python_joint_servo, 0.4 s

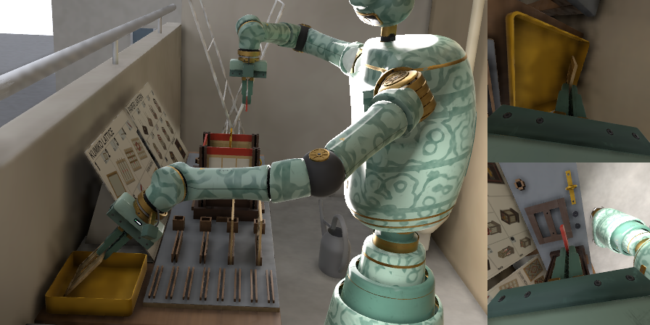R joints 114 55 -91 114 -118 118 108, 445 -247 1046, 0 1 -100, -100 -4 0, 4. L joints 66 48 -61 62 70 -48 -59, 704 447 858, 68 3 -73, 73 4 68, 4. Torso joints 287. Base. Camera 397 1537 1415, 3 -95 -31, -100 -4 4
right.servo_j([1.985, 0.960, -1.592, 1.996, -2.058, 2.057, 1.886])
right.gripper.move(0.004)
left.servo_j([1.159, 0.842, -1.056, 1.075, 1.227, -0.843, -1.033])
left.gripper.move(0.004)
torso.move(0.287)
base.move(0.000, 0.000, 0.000)

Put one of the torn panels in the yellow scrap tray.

right.gripper.move(0.000)
left.servo_j([1.161, 0.841, -1.055, 1.070, 1.230, -0.842, -1.040])
left.gripper.move(0.030)
